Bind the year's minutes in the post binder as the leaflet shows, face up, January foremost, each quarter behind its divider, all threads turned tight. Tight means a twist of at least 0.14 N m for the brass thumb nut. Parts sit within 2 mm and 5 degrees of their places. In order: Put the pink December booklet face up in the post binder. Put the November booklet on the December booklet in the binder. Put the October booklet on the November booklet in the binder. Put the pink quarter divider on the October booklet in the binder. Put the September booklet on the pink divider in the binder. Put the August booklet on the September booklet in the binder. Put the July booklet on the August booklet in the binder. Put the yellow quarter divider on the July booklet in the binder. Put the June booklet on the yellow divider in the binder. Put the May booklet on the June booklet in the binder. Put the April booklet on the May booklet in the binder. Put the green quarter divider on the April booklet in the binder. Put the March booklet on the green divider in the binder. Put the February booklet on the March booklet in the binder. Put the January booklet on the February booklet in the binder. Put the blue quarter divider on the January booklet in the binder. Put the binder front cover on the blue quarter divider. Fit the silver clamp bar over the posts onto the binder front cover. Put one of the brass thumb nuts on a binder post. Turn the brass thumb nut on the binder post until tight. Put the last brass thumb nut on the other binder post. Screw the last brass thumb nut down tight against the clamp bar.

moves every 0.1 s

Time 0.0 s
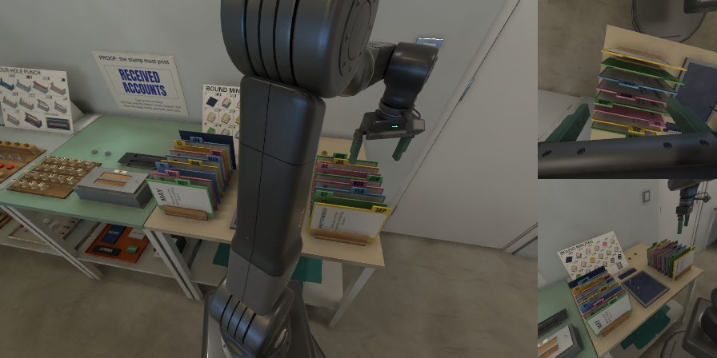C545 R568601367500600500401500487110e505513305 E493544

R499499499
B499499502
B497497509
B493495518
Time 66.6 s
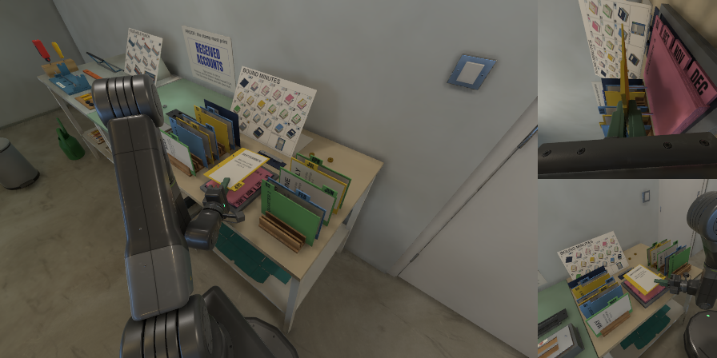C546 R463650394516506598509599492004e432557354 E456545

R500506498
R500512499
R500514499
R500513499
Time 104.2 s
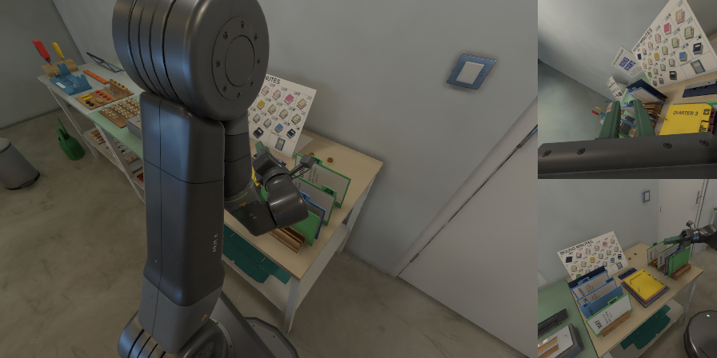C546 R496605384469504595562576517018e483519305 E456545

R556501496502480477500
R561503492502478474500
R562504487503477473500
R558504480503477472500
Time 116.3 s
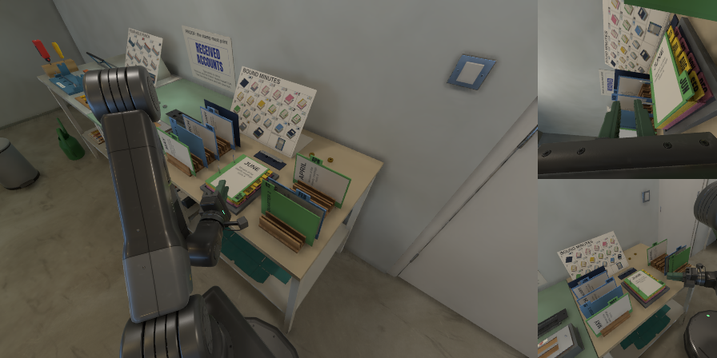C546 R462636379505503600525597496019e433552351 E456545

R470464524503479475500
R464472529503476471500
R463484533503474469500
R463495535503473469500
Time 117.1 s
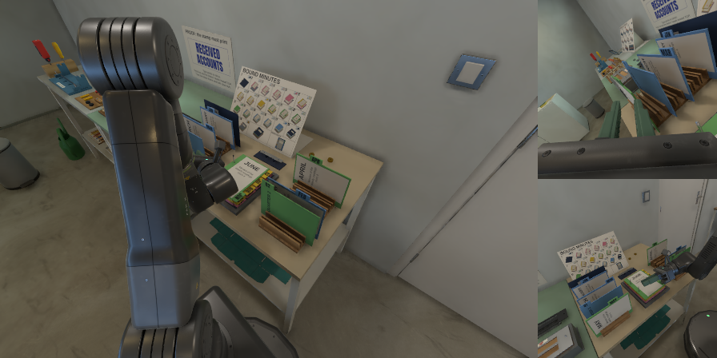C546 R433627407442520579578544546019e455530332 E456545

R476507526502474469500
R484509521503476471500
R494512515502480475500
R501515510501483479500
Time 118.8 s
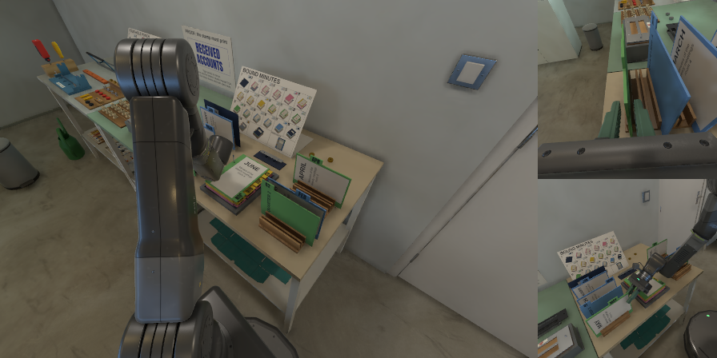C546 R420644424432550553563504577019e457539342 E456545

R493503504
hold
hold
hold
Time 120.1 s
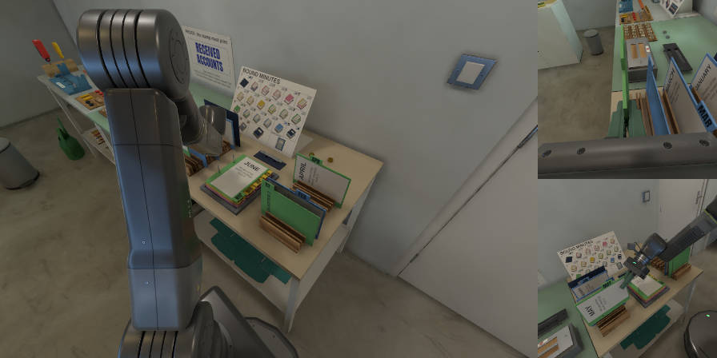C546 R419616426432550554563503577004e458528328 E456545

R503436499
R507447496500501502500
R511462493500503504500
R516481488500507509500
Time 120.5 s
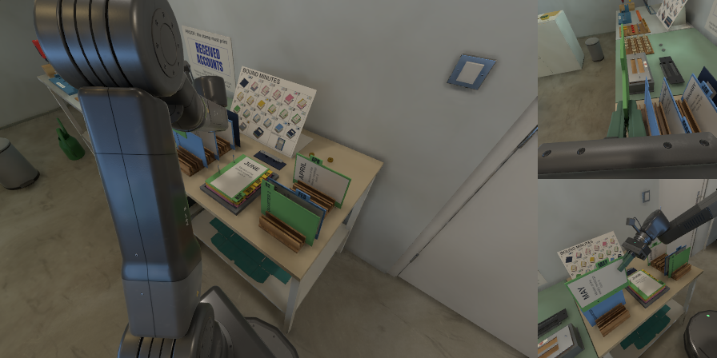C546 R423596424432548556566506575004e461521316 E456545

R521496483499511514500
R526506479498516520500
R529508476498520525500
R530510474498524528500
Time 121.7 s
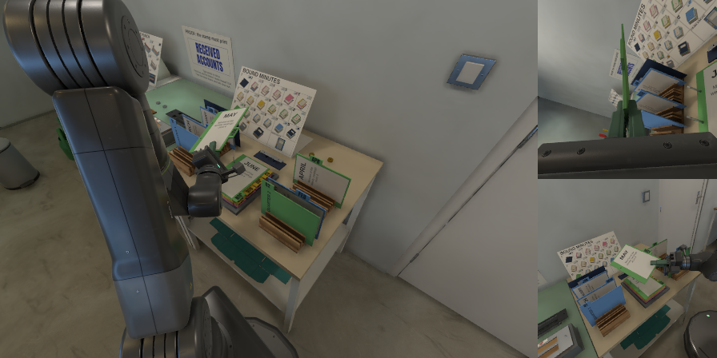C546 R457616397495502600538593500004e449523320 E456545

R521537483498521525500
R519537484499516520500
R516538485499511514500
R513539488499507508500
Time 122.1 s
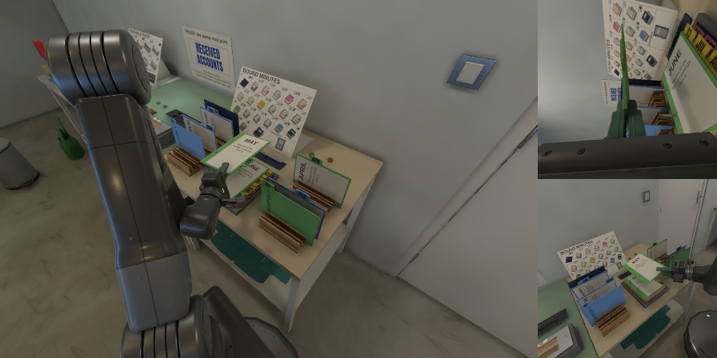C546 R465632391516506599512599492004e440535336 E456545

R510538491500503504500
R506532494
R503525497
R500514498
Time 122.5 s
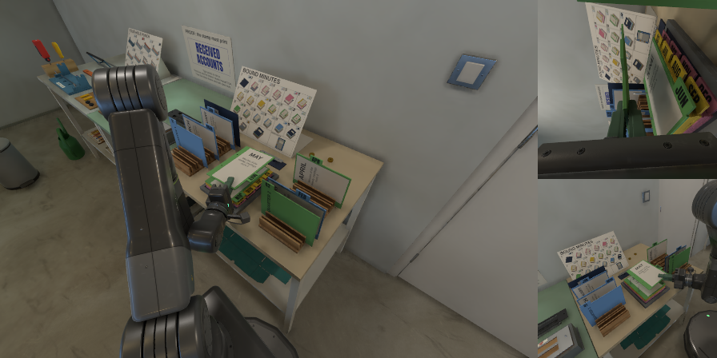C546 R468645389517506598510599492004e437552351 E456545

R500507499
hold
hold
hold
R498499500
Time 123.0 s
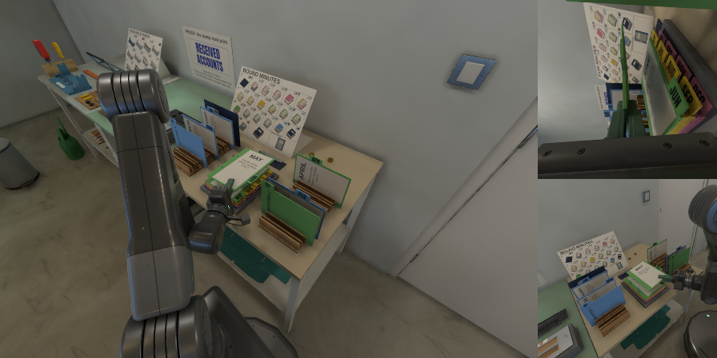C546 R467646389517506598510599492004e436554353 E456545

R496499502
R493499506
R491499508
R491499508
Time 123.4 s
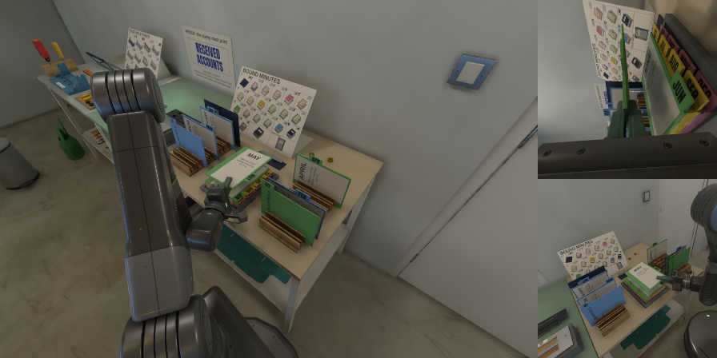C546 R465646392517506598510599492004e434553352 E456545

R492499507
R495501504
R498503501
R499504500
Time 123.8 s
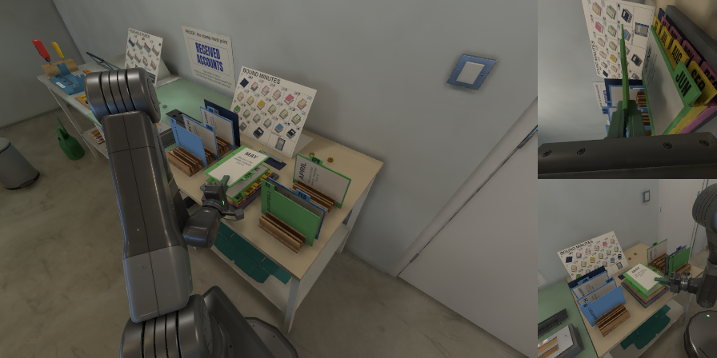C546 R463647394517506598510599492004e433553352 E456545

R500504499
R500505499
R500504499
R500502499
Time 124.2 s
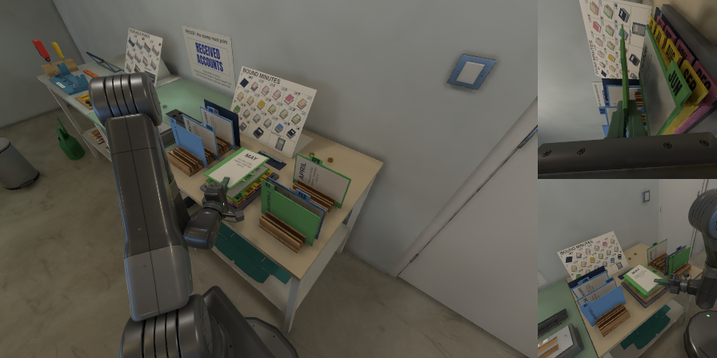C546 R463649394517506598510599492004e432556353 E456545

R500501498
hold
hold
R500499499
hold
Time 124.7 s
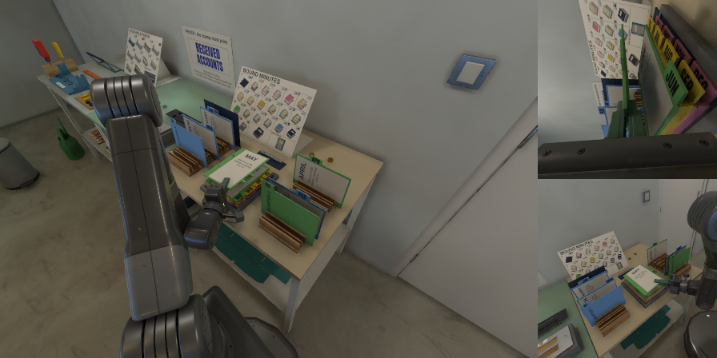C546 R462650394517506598510599492004e432557354 E456545

hold
R500502499
R500505499
R500509499
R500510498
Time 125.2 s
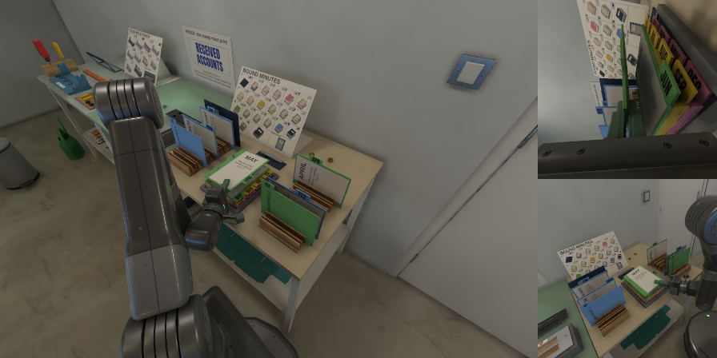C546 R462652394517506598510599492004e431560356 E456545

R500510498
R500507499500500500510
R500503499500500500509
hold
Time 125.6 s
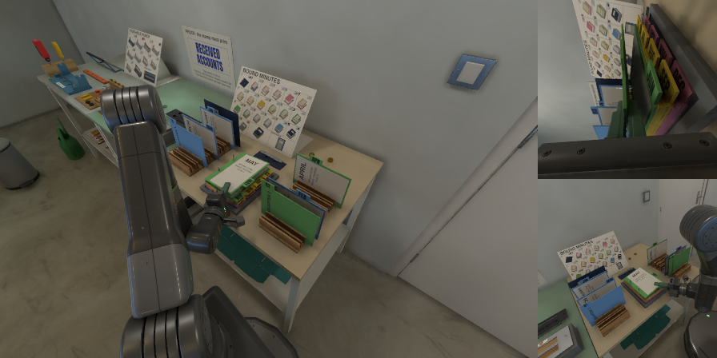C546 R463656394517506598510599492004e430564358 E456545

hold
hold
hold
hold
hold
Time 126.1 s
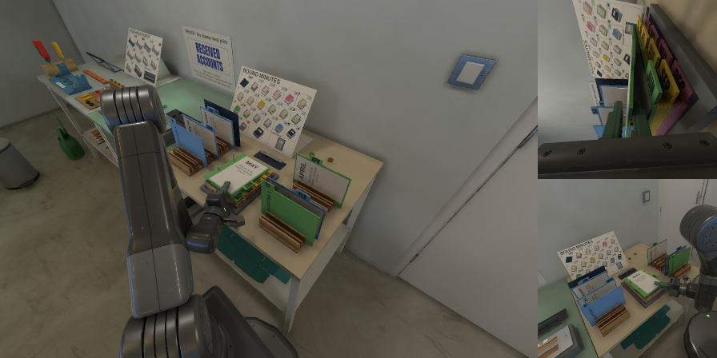C546 R462656394517506598510599492013e430564358 E456545

R500499498
R501499494
R503499489
R505498480
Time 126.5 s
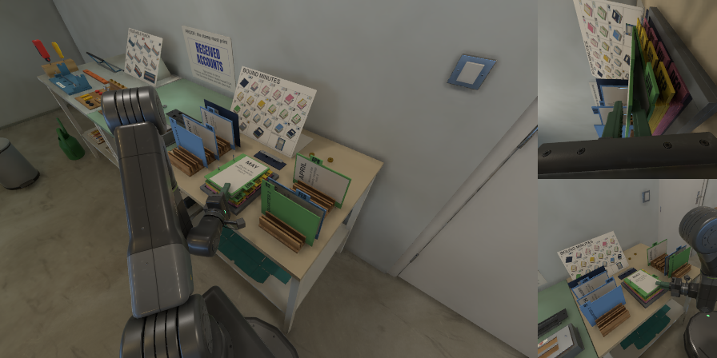C546 R463655391517506598510599492013e430565359 E456545

R506498471
R507497467
R507494468
R505481475
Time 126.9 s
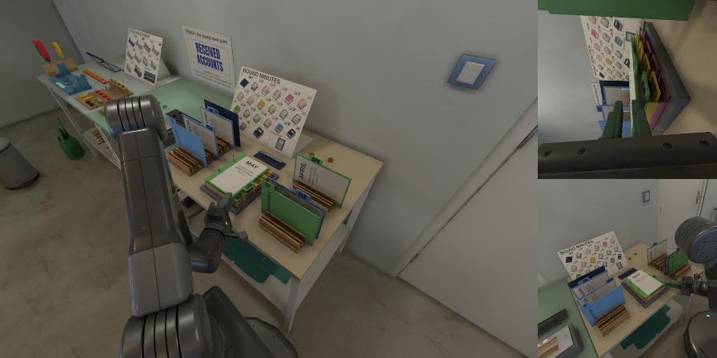C546 R466654378517507598510599492013e428571361 E456545

R503466483500500499506
R502452492501498498500
R502445498501497496500
R504441503501494493500
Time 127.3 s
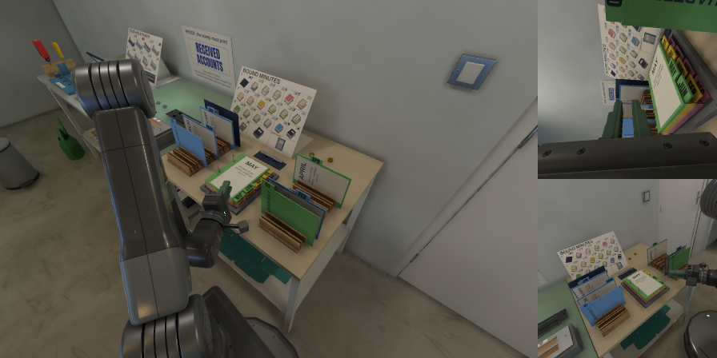C546 R467633376514505599514599493018e433548347 E456545

R507441506501491490500
R513443508502489487500
R521449509502486484500
R528458509502485482500
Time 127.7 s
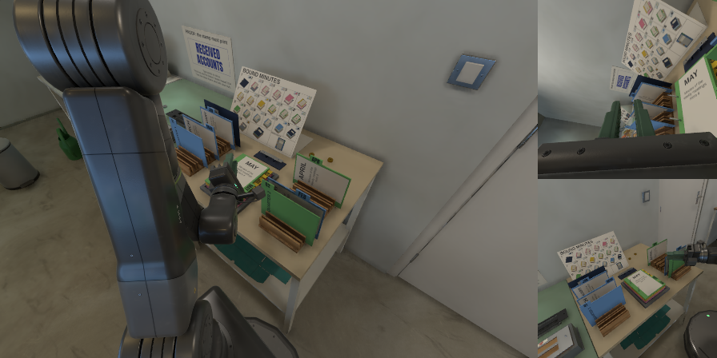C546 R474610380497502600535594500019e456521316 E456545

R534473507502485482500
R535486506501486483500
R538495505501486483500
R542498503502485482500
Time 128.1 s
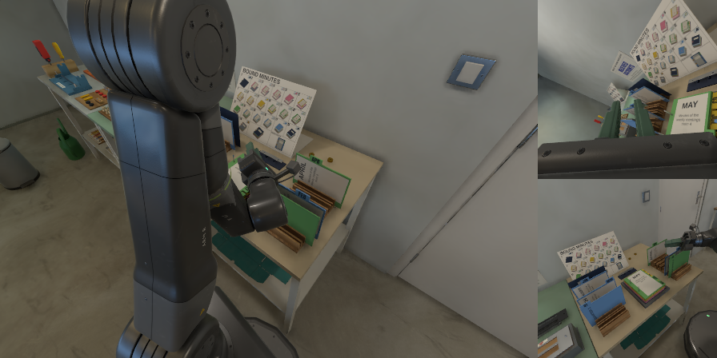C546 R489605383477503597557582511019e476518305 E456545

R548500501502484481500
R556501500502481478500
R564502499503479475500
R571503498503477473500
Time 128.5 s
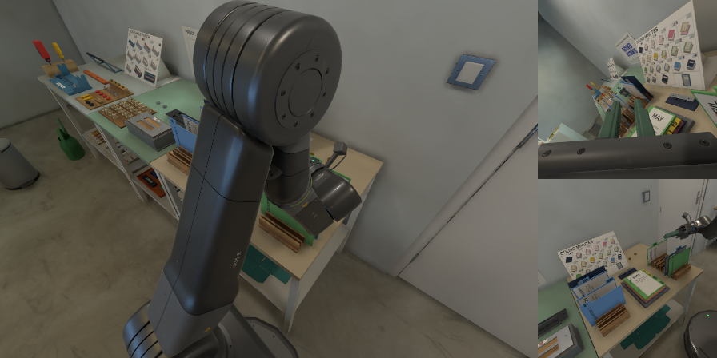C546 R511605384456510589573562529019e498523302 E456545

R572504498502476472500
R573504497502477472500
R572504496502478473500
R568505493502479474500
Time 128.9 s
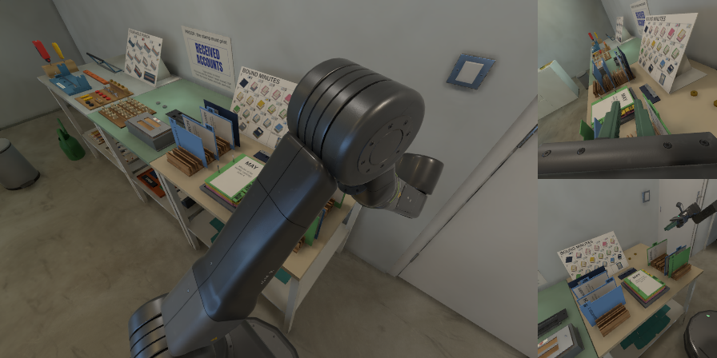C546 R546607382435532569576526560019e519535301 E456545

R560509490502481476500
R548519488502484481500
R536530488502488486500
R522539490501493490500
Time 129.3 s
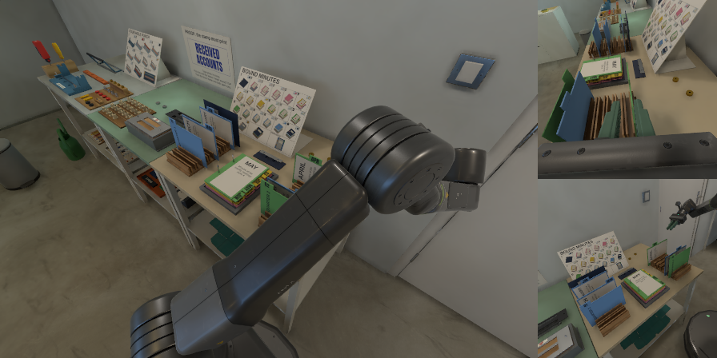C546 R565617377431548555565506576019e533548302 E456545

R510543493501496494500
R503543496
R501539499
R499527500
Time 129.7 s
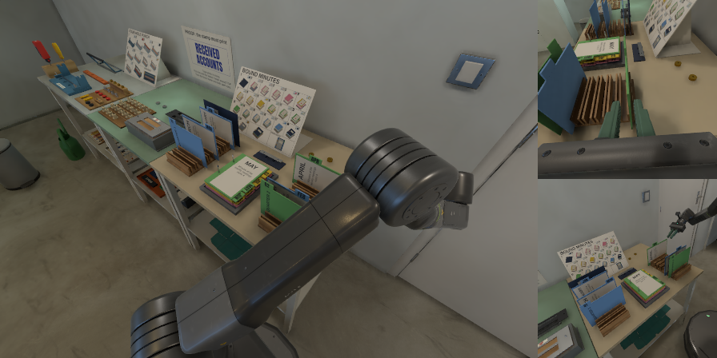C546 R567635375432549554563503577019e540557304 E456545

R498515500499500499500
R498505500
hold
R499499500500500500500
hold
R497501501
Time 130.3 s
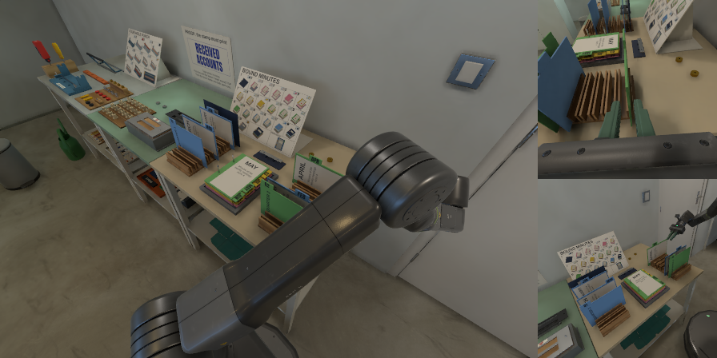C546 R567637375432550553563504577019e541559304 E456545

R491505506
R485509511
R479513516
R477515518
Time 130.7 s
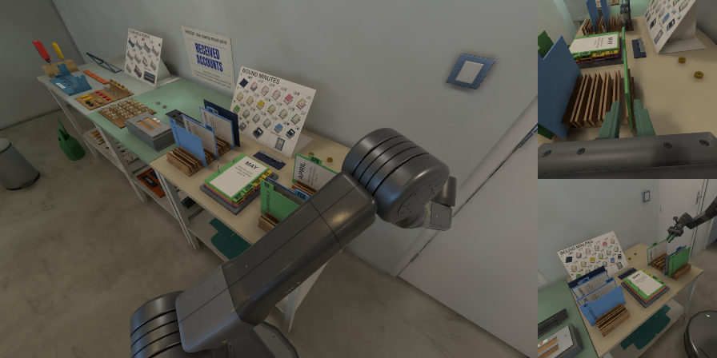C546 R563640378432550553563504577019e540559307 E456545

R481513515
R487508509500500500482
R493503504
R497501501
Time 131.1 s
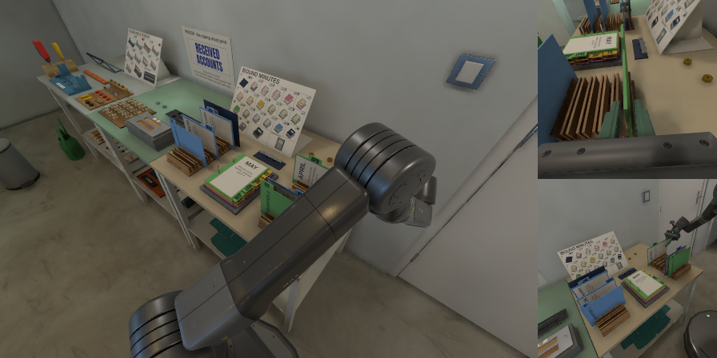C546 R557645384432550553563504578017e538559311 E456545

hold
hold
hold
R499498500
R499493500
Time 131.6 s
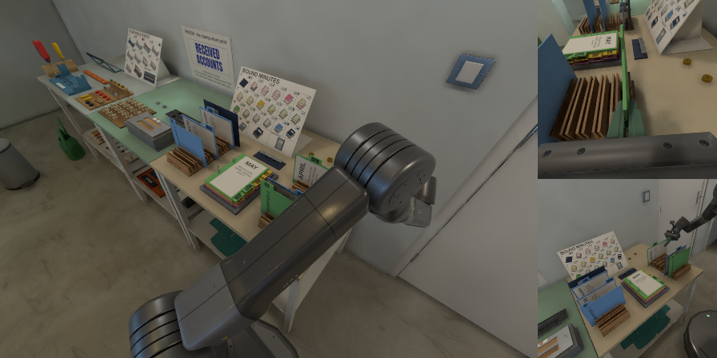C546 R557645384432550553563504577004e538559311 E456545

R499482500
R499463501
R500446501
R500436501
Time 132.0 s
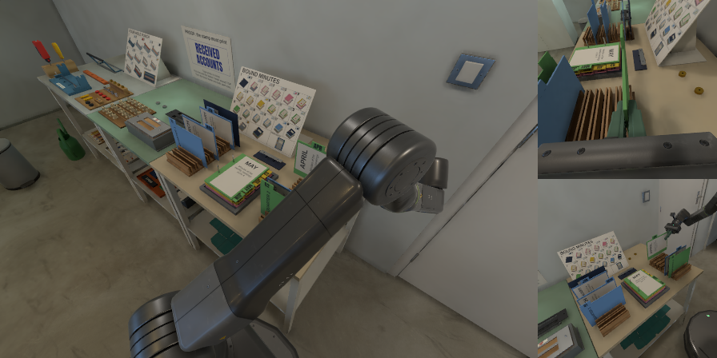C546 R557628384432550553563504577004e534552309 E456545

R500433502
R500432502
R499437502501500501500
R496450503501501503500
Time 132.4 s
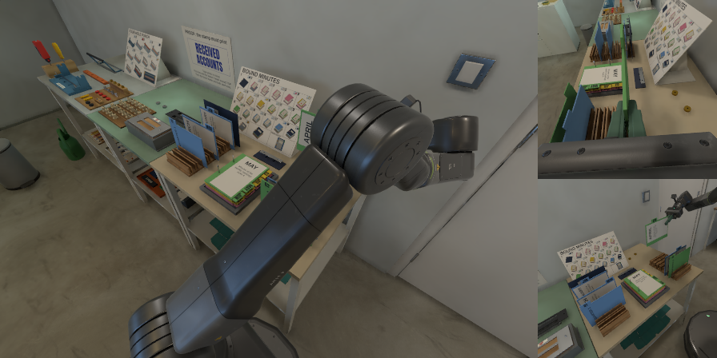C546 R557601385432550553563504577004e527543305 E456545

R491467505500504506500
R483486508499508510500
R474500511499513515500
R464508514498518522500
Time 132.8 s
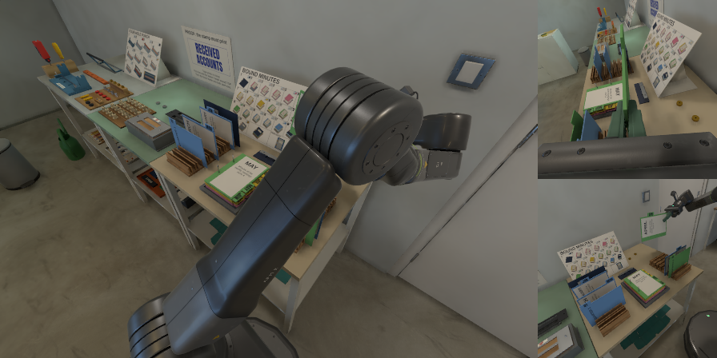C546 R549596389432538563572517567004e521538304 E456545

R456509517498522527500
R450509518497524529500
R444508516497525530500
R438506512497526531500
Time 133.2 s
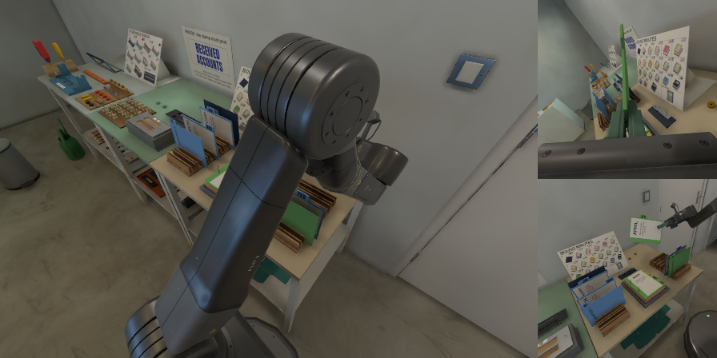C546 R528600396448514584576553538004e509530306 E456545

R433505508497525531500
R431503504497524529500
R434502502497522527500
R440502500497520525500
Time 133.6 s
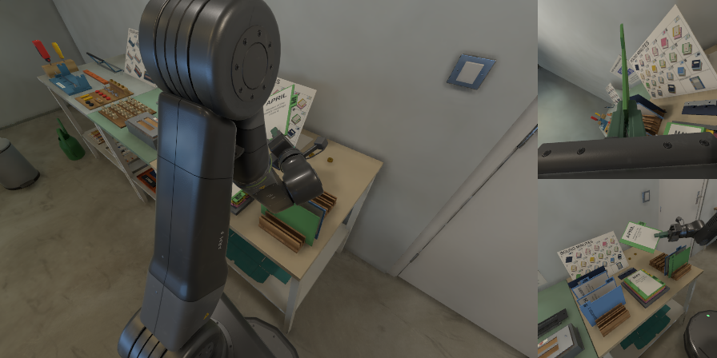C546 R500601398477502597556582511004e486521309 E456545

R446504500498519523500
R450509498498518521500
R453516496498517521500
R457527491498516520500
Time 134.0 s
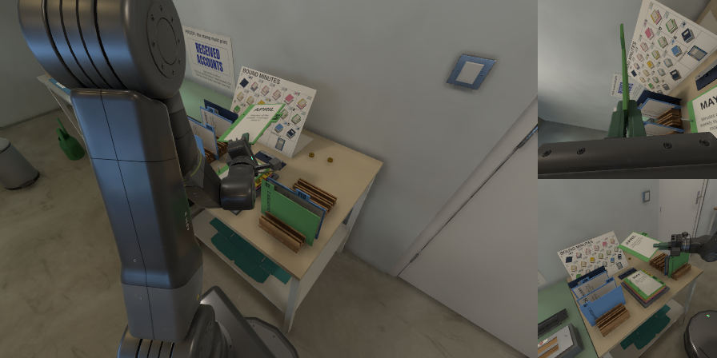C546 R480607397503502600528596497004e463518311 E456545

R461537487499515518500
R470543485499511513500
R479547486499507508500
R488549490500504505500
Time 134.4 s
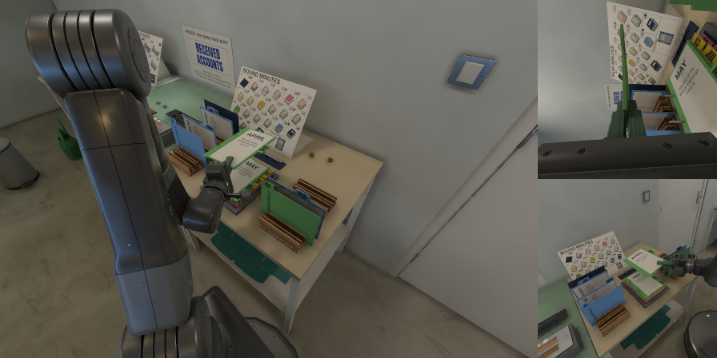C546 R468626391517506598510599492004e446528327 E456545

R494550494
R498545497
R500538498
R500524499
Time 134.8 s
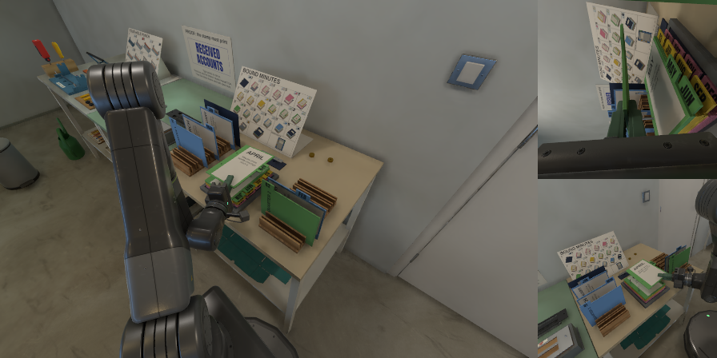C546 R467644390517506598509599492004e437550350 E456545

R500513499
hold
hold
hold
R499499501
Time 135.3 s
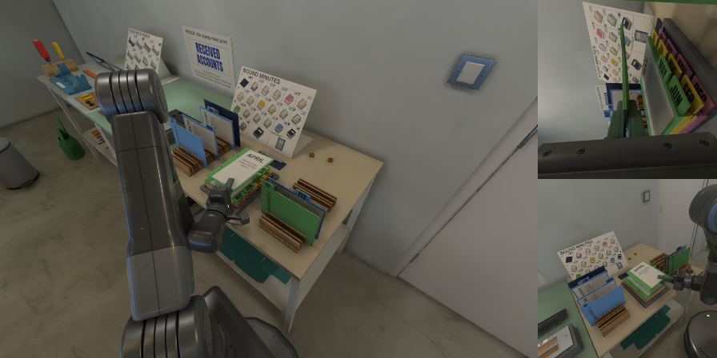C546 R467646390517506598509599492004e436554353 E456545

R497499503
R494499505
R492499507
R492499508501499499500
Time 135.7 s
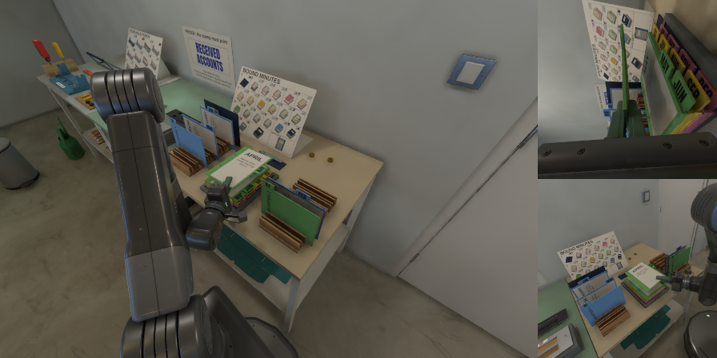C546 R465646392517506598509599492004e434553352 E456545

R493499507
R495501504500499500500
R498503501
R500504499
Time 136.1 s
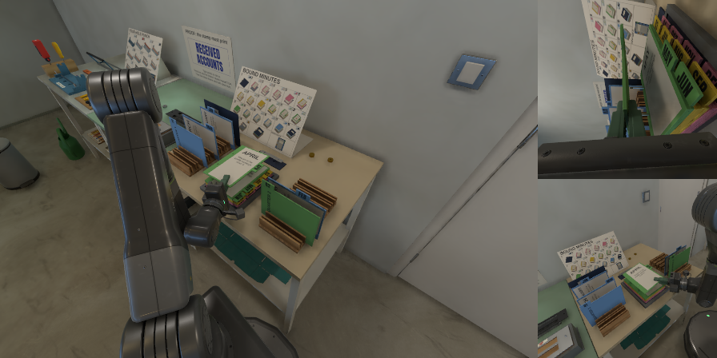C546 R463647395516506598509599492004e434553352 E456545

R500505499
R500505499
R500505499
hold
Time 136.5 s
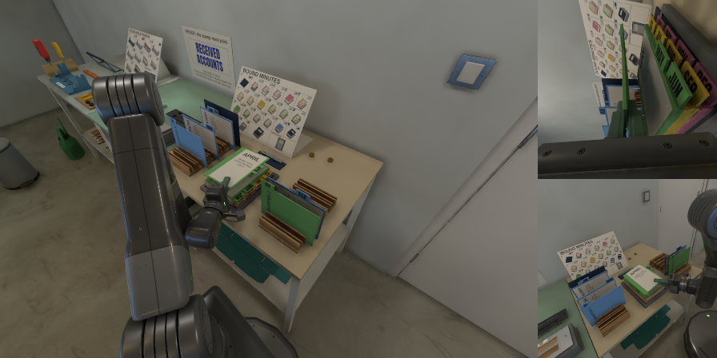C546 R463649395516506599509599492004e433556354 E456545

R500501498
hold
hold
hold
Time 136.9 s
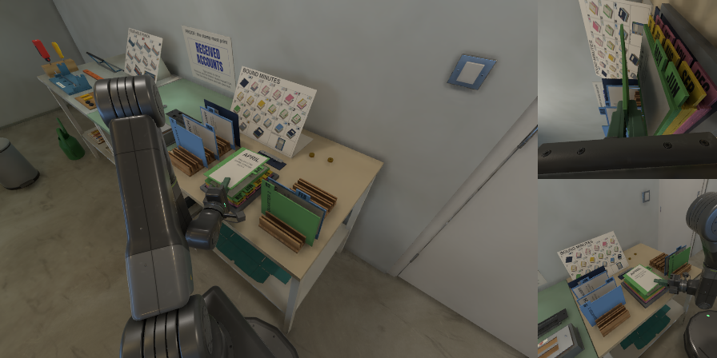C546 R463650395516505599509599493004e433558355 E456545

R500504499
R500509499
R500513499
R500515499496500498510
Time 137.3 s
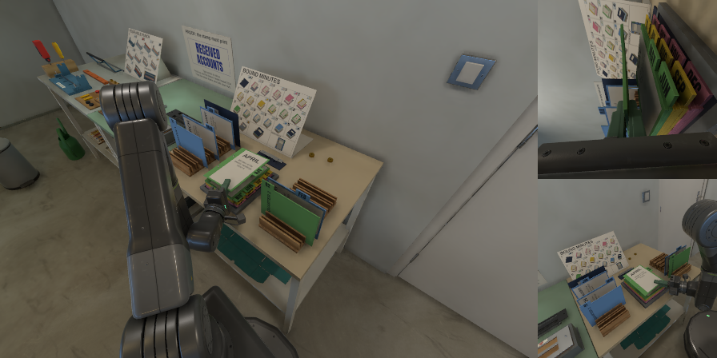C546 R463653395516505599509599494004e432562357 E456545

R500506499499500499509
hold
hold
R500499498
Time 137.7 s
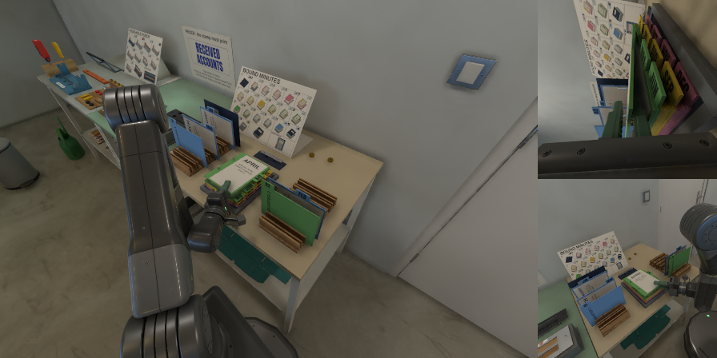C546 R463655395516506599510599493013e432563358 E456545

R501499494
R502498489
R504498480
R506498471
